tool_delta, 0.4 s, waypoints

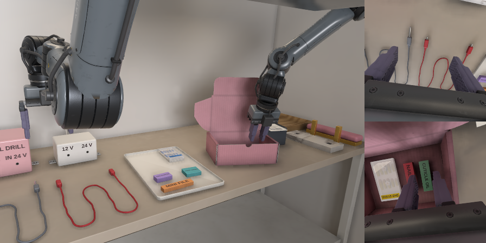R 278 303 942, -5 94 35, 99 0 14, 29. L -351 225 705, 0 100 0, 86 0 51, 94. Base. Camera 380, 1 26 97, 100 -3 0

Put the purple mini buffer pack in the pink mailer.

R498472445512501467505 L500500500 B500500500
